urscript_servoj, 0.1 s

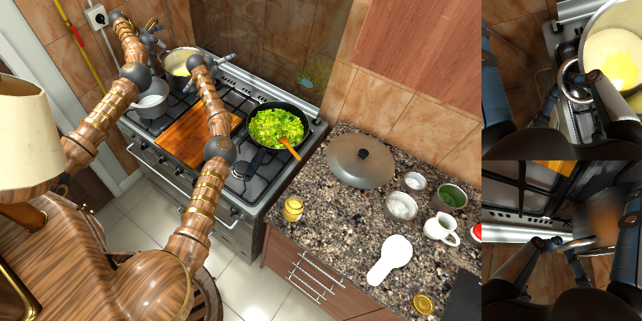R joints -19 82 -72 42 51 -57 -7, 905 379 1001, 57 37 -73, 16 82 54, 7, tips 0 -11 180, 142 0 161, 0 16 180, -146 0 158. L joints 8 94 96 58 -66 -81 51, 871 680 998, 51 -11 -86, 41 -84 35, 13, tips 0 21 179, 146 0 157, 0 -11 180, -145 0 158. Torso joints 253. Camera 120 -443 1946, 43 35 -83, 62 -79 -1
servoj([-0.3302, 1.4361, -1.2537, 0.7285, 0.8875, -1.0015, -0.1161]) # right
rq_move(246) # right
set_thumb([0.000, -0.011, 0.180]) # right
set_index([0.142, 0.000, 0.161]) # right
set_middle([0.000, 0.016, 0.180]) # right
set_ring([-0.146, 0.000, 0.158]) # right
servoj([0.1444, 1.6491, 1.6772, 1.0173, -1.1505, -1.4160, 0.8867]) # left
rq_move(239) # left
set_thumb([0.000, 0.021, 0.179]) # left
set_index([0.146, 0.000, 0.157]) # left
set_middle([0.000, -0.011, 0.180]) # left
set_ring([-0.145, 0.000, 0.158]) # left
set_torso([0.253])

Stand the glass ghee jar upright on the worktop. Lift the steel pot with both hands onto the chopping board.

servoj([-0.3324, 1.4364, -1.2533, 0.7252, 0.8873, -1.0001, -0.1167]) # right
rq_move(255) # right
set_thumb([0.000, 0.002, 0.170]) # right
set_index([0.140, 0.000, 0.162]) # right
set_middle([0.000, -0.006, 0.166]) # right
set_ring([-0.139, 0.000, 0.164]) # right
rq_move(248) # left
set_thumb([0.000, 0.017, 0.177]) # left
set_index([0.145, 0.000, 0.158]) # left
set_middle([0.000, -0.006, 0.177]) # left
set_ring([-0.146, 0.000, 0.158]) # left
